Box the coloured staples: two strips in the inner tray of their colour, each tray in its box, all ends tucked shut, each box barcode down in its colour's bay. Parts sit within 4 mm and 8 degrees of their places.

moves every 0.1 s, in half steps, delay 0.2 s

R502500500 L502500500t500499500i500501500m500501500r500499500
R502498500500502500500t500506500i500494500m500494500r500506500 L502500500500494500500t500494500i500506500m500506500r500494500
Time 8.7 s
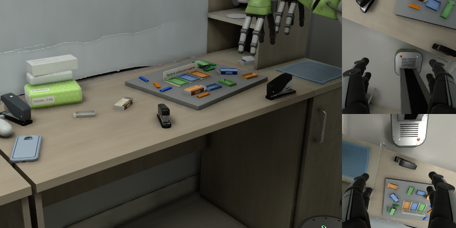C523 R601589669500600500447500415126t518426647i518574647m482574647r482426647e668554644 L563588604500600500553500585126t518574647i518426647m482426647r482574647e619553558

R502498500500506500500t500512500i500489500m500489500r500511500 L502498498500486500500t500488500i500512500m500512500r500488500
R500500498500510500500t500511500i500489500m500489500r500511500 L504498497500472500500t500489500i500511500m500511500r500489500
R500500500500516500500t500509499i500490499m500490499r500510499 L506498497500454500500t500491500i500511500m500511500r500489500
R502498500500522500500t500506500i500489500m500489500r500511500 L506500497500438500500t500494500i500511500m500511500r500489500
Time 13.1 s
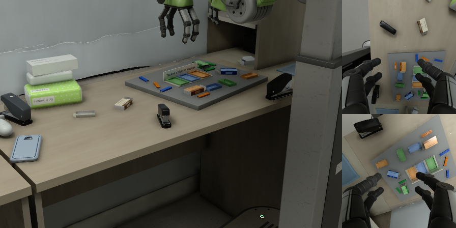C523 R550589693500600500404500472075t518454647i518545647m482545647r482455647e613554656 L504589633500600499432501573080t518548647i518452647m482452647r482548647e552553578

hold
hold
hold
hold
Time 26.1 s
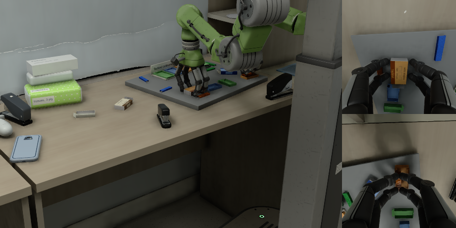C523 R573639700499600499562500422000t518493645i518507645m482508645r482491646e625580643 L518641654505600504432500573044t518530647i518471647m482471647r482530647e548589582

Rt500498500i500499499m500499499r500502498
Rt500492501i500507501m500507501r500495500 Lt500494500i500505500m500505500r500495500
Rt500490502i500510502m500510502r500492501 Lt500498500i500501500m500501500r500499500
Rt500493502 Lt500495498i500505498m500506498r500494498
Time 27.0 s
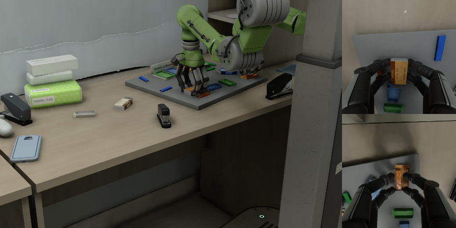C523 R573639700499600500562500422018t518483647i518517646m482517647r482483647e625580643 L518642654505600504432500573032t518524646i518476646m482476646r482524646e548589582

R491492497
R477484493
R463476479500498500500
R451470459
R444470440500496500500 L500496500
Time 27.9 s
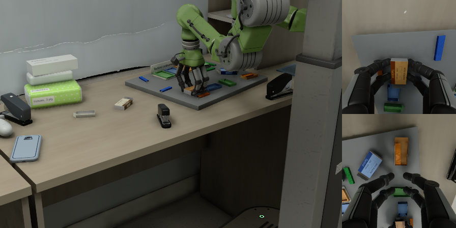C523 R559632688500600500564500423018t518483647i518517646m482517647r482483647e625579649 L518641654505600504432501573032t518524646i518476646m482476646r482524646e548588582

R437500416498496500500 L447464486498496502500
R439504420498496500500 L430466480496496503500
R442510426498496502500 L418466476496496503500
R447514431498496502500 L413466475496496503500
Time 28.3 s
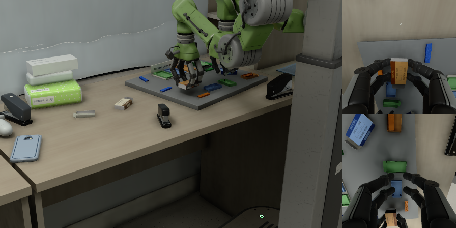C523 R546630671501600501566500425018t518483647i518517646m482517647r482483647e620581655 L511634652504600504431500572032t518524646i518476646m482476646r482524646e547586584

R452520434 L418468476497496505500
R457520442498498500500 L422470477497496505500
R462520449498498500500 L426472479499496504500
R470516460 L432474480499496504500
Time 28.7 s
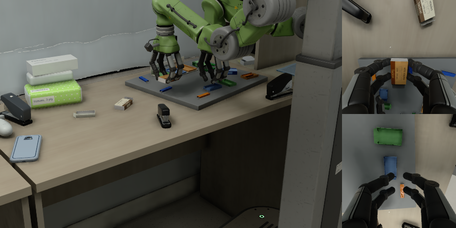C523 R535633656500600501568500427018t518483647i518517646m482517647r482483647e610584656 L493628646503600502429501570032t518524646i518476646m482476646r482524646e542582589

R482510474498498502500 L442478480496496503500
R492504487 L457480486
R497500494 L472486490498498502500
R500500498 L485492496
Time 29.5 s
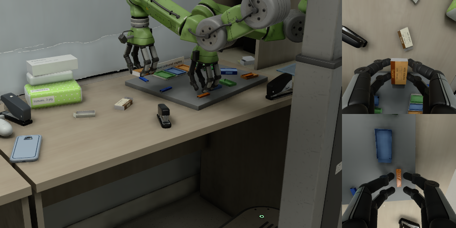C523 R527637646500600500569500428018t518483647i518517646m482517647r482483647e603585655 L474621641501600500426500567032t518524646i518476646m482476646r482524646e532577595

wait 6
L504498499
hold
hold
hold
R504502501
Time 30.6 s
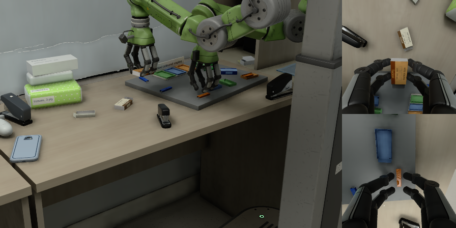C523 R527637646500600500569500428018t518483647i518517646m482517647r482483647e603585655 L474621641500600500426500567032t518524646i518476646m482476646r482524646e533577594

R504508501
R504514501502498500500
R502516500
R502518500
R502516500
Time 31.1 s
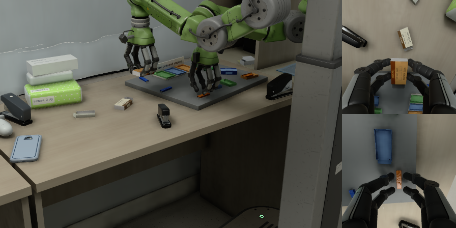C523 R528639647500600501570500428018t518483647i518517646m482517647r482483647e603586655 L474621641500600500426500567032t518524646i518476646m482476646r482524646e533577594

R502510500
R502506500
hold
R502502500
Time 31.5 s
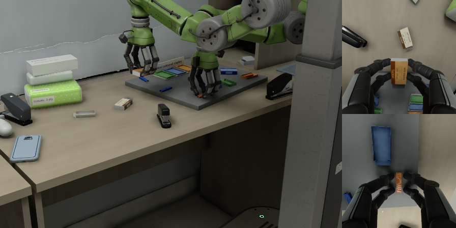C523 R528642647501600501570500428018t518483647i518517646m482517647r482483647e604587655 L474621641500600500426500567032t518524646i518476646m482476646r482524646e533577594

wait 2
Rt500506500i500496500m500495500r500505500
hold
Rt500506500i500495500r500505500
Rt500506500i500495500m500494500r500505500
Rt500501500i500501500m500495500r500505500
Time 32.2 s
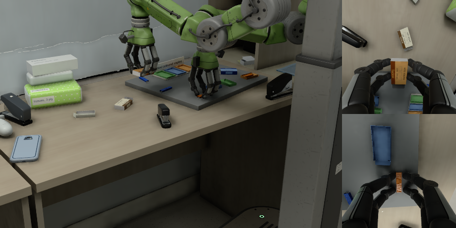C523 R528642647500600500570500428011t518488647i518514646m482516647r482486647e604587655 L474621641500600500426500567032t518524646i518476646m482476646r482524646e533577594

Rt500502499i500497499m500498499r500502499
Rt500506497i500492497m500493497r500506497
Rt500508497i500489496m500491496r500508496
Rt500507497
hold
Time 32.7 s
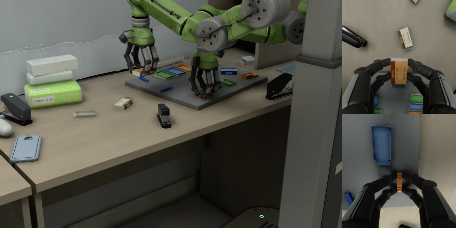C523 R528642647500600501570500428007t518490647i518513647m482512647r482489646e604587655 L474621641500600500426500567032t518524646i518476646m482476646r482524646e533577594

hold
hold
hold
Rt500503499m500494498r500507498
Ri500492497m500492497r500508497 L500498500
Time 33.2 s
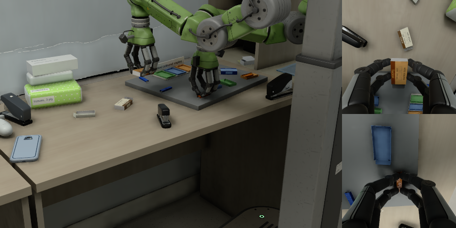C523 R527641647500600501570500428000t518495645i518509645m482509645r482492645e604587655 L474621641500600500426500567032t518524646i518476646m482476646r482524646e533577594

R504502499t500504498i500490496m500491496r500509496
R504496501 L507498503
R507486505 L516500512
R514476514 L530500526
R527472528500502500500 L547500542502500498500
R541474546 L561500558504500497500
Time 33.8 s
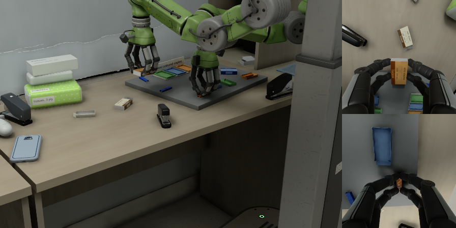C523 R528640647500600501570500428000t518495645i518509645m482509645r482492645e604587655 L475621642500600500426500567032t518524646i518476646m482476646r482524646e533578595

R554478563500504500500 L569500567504500497500
R564484573500506500500 L571502566503500495500t500493498r500487496
R568490579500506500500 L568502565505500495500
R568494579 L561502558
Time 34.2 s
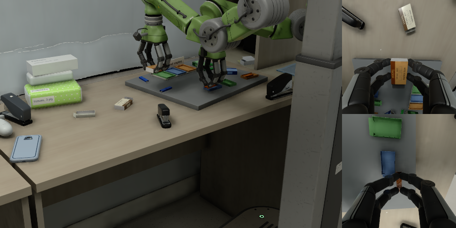C523 R536635656500600500569500427000t518494645i518508645m482509645r482492645e612585656 L487621653501600502426500567032t518524646i518476646m482476646r482524646e535579597

R568498579502504498500 L552502549504500497500
R566500577502506498500 L540500536
R564502575502506500500 L528500522
R561504570502504500500 L516500512502500498500
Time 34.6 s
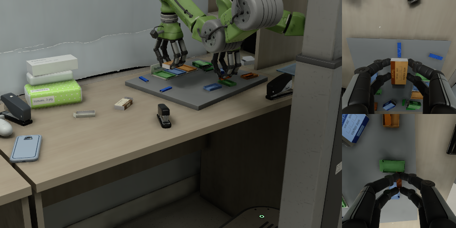C523 R550633673499600499566500425000t518494645i518508645m482509645r482492645e624583654 L500622666503600504426500567032t518524646i518476646m482476646r482524646e536580601

R558508564502504498500 L507500503
R553508559502504498500
R546508550 L500498498502500500500
R538506535502502500500
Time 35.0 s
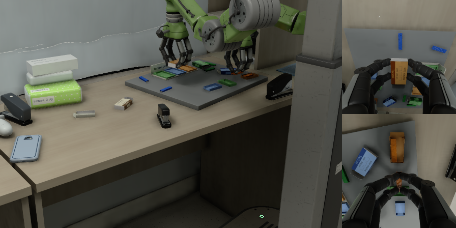C523 R563634689499600499563500423000t518494645i518508645m482509645r482492645e627581647 L504622670505600504426501567032t518524646i518476646m482476646r482524646e537581602

R529504518
R521502507
hold
R504500499
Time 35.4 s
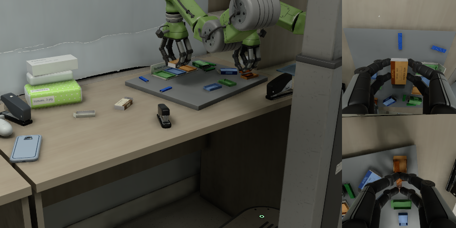C523 R571635696499600499562500422000t518494645i518508645m482509645r482492645e627581644 L504622670505600505426500567032t518524646i518476646m482476646r482524646e537581602

hold
hold
hold
hold
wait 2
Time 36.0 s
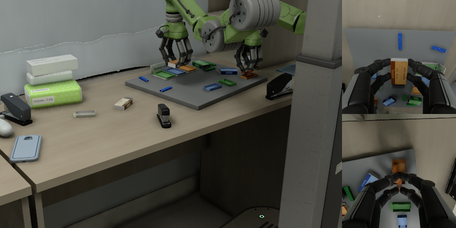C523 R572636697499600500562500421000t518494645i518508645m482509645r482492645e627581643 L504622670505600505426500567032t518524646i518476646m482476646r482524646e537581602

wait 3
R506500499
R512504500500502500500
R516510500
R518514499
R512512500
R506510499502500498500
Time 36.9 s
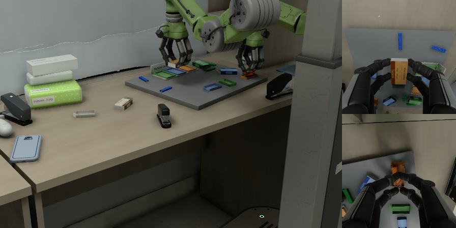C523 R574637697500600500561500421000t518494645i518508645m482509645r482492645e627581642 L504622670505600505426500567032t518524646i518476646m482476646r482524646e537581602

hold
hold
R502500500
hold
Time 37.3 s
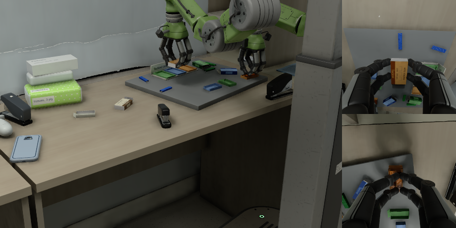C523 R575639697500600500561500421000t518494645i518508645m482509645r482492645e628581641 L504622670505600505426500567032t518524646i518476646m482476646r482524646e537581602

Rt500505498m500491496
Rt500499499i500497498m500497498r500503498
Rt500487501i500509501m500509501r500491501
Rt500480502i500518502m500517502r500482502
Rt500482502i500518502m500517502r500482502
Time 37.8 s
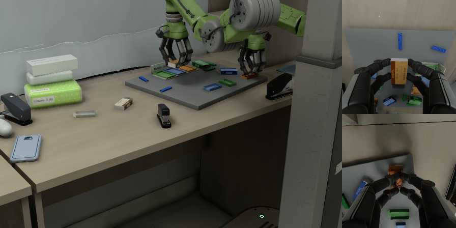C523 R576639697500600500561500421000t518494645i518508645m482509645r482492645e628581641 L504622670505600505426500567032t518524646i518476646m482476646r482524646e537581602

Rm500511501
hold
hold
hold
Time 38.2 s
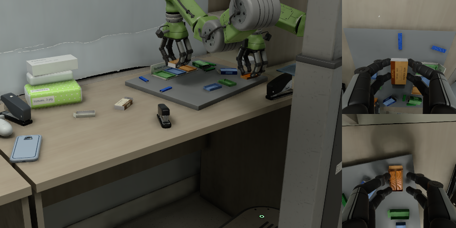C523 R576639697500600500561500421036t518474647i518525647m482525647r482475647e628581641 L504622670505600505426500567032t518524646i518476646m482476646r482524646e537581602

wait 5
R500496500
R500494500
R503492504
R503490508
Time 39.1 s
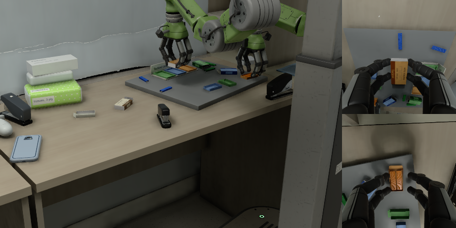C523 R575639698500600500561500421038t518473647i518527647m482527647r482473647e628581641 L504622670505600505426500567032t518524646i518476646m482476646r482524646e537581602

R503488508498500502500
R503490508
R503494508
R503496504
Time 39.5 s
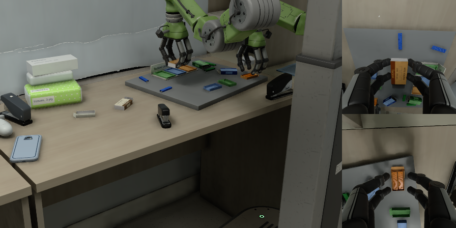C523 R576637699499600500561500421038t518473647i518527647m482527647r482473647e627581641 L504622670505600505426500567032t518524646i518476646m482476646r482524646e537581602

hold
R502500498500500500500
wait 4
R498498500
R494498501 B497498500
R486498500 B494496500
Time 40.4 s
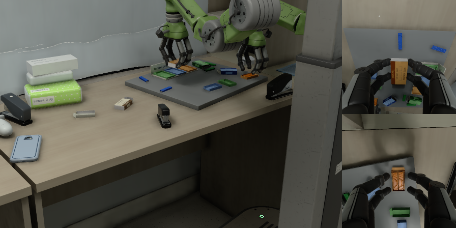C523 R576637700500600499562500421038t518473647i518527647m482527647r482473647e626581641 L504622670505600505426500567032t518524646i518476646m482476646r482524646e537581602

R484498500 B492495500
R482498503 B491494500
R478500503 B490493500
R476500504 B490493500
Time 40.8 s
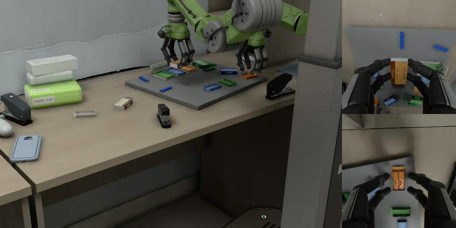C523 R576637699500600499562500421038t518473647i518527647m482527647r482473647e628581643 L506622669505600505426500567032t518524646i518476646m482476646r482524646e539581601

R478500501 B491494500
R484498500 B493496500
R490498500 B496498500
hold
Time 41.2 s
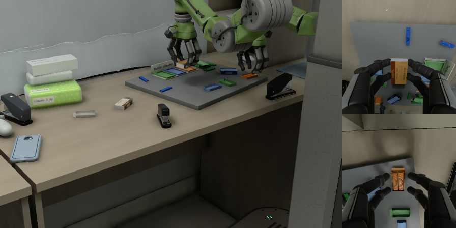C523 R576637700500600499562500421038t518473647i518527647m482527647r482473647e631582646 L512622669505600505426500567032t518524646i518476646m482476646r482524646e544581601

hold
hold
Li500511497m500513495
hold
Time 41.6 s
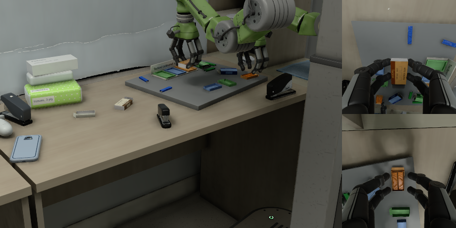C523 R576636699500600499562500421038t518473647i518527647m482527647r482473647e631582646 L513622668505600505426500567032t518524646i518476646m482476646r482524646e546581600

hold
R502502500
R502506502
R500512502
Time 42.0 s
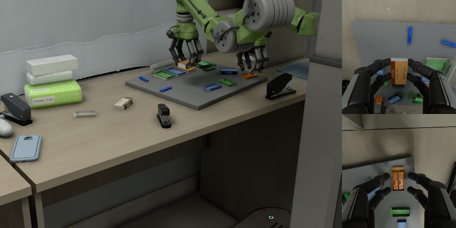C523 R576636699500600499562500421038t518473647i518527647m482527647r482473647e631582646 L513622668505600505426500567032t518524646i518476646m482476646r482524646e545581600

R502516502502502500500
R502518502
R502516498
R502512498
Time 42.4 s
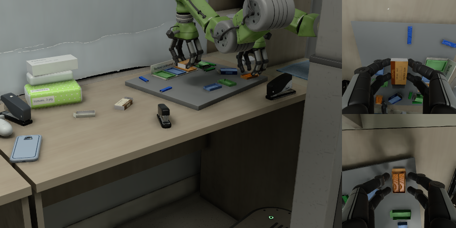C523 R576639700500600500561500421038t518473647i518527647m482527647r482473647e631583646 L512622668505600505426500567032t518524646i518476646m482476646r482524646e545581600

R502506498
R500502500
hold
hold
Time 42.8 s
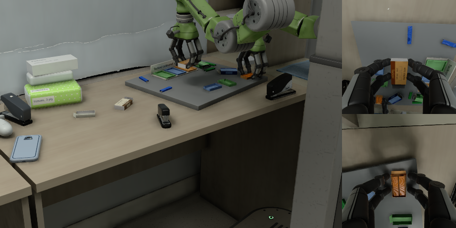C523 R576642700500600500561500421038t518473647i518527647m482527647r482473647e631584646 L513622668505600505426500567032t518524646i518476646m482476646r482524646e545581600

R502500498
Rt500504500i500497500m500497500r500503500
Rt500506500i500495500m500495500r500505500
Ri500495500m500495500 L499498496
R502502498t500502499i500497499m500497499r500503499 L497500496
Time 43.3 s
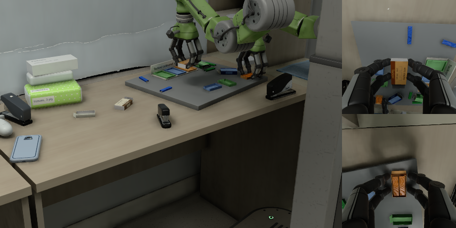C523 R576642700500600500561500421035t518475647i518526647m482525647r482474647e631584646 L512622668505600505426500567032t518524646i518476646m482476645r482524646e545581600

Rt500505498i500492498m500492498r500507498 L497500496
Rt500509497i500487496m500488496r500512496
Rt500509497i500486496m500487496r500513496
R500500500
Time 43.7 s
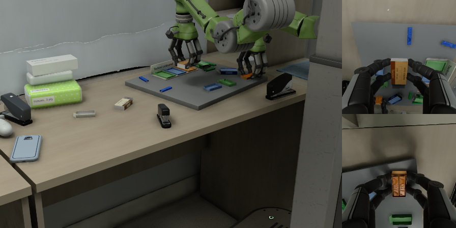C523 R576642700500600500561500421031t518478646i518524646m482523646r482477646e631584646 L512622668505600505426500567032t518524646i518476646m482476645r482524646e545581600

R500498500
R500490500
R498480498
R487470494500498500500
R472462490500496500500
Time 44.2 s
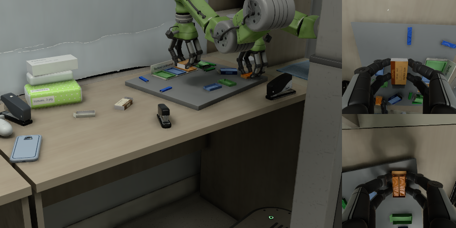C523 R576641700500600500561500421028t518479646i518523646m482522646r482478646e631584646 L512622668505600505426500567032t518524646i518476646m482476645r482524646e545581600

R451460485500494500500
R430460480498492502500
R415460474498490502500
R409462473498490500500
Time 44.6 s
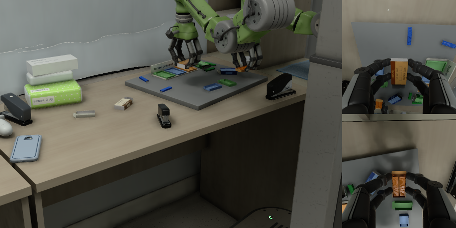C523 R568633698500600500564500423027t518479646i518522646m482521646r482478646e629582649 L512622668505600505426500567032t518524646i518476646m482476645r482524646e545581600

R411464473498490500500
R415466474498490502500
R421468475498492502500
R424468477498492502500
